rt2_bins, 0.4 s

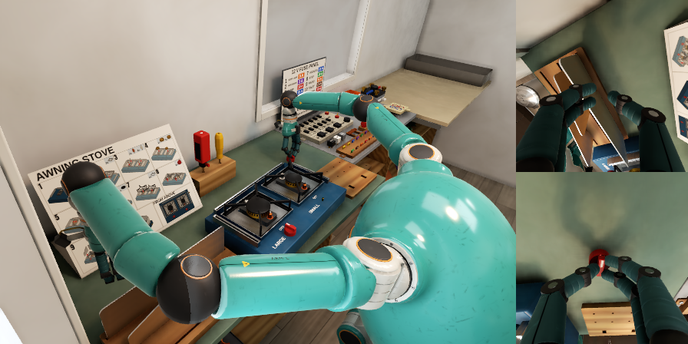R 588 -428 35, -17 1 -99, -12 -99 1, 3, tips 0 -12 143, 12 11 145, -12 6 146. L 560 444 152, -6 -2 -100, 82 -57 -4, 16, tips 0 17 145, 12 -16 146, -12 -16 147. Base. Camera 47 699 752, 44 -71 -55, -83 -56 5

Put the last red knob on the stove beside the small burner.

0 98 155 167 129 128 129 255 128 128 128 128 128 128 128 128 128 128 128 128 128 128 128 222 128 128 128 128 128 128 128 128 128 128 128 128
